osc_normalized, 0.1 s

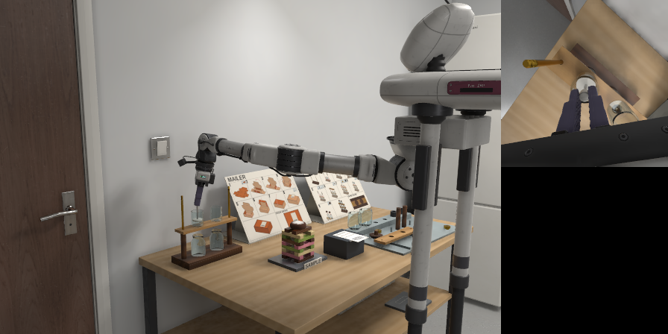R 904 299 1007, 13 16 -98, 79 -62 0, 12. Base. Camera -399 1339 1419, 69 -70 -17, -71 -70 -1

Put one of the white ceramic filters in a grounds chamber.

[0.000, 0.000, -0.027, 0.000, 0.000, 0.000, 0.99, 0.000, 0.000, 0.000]
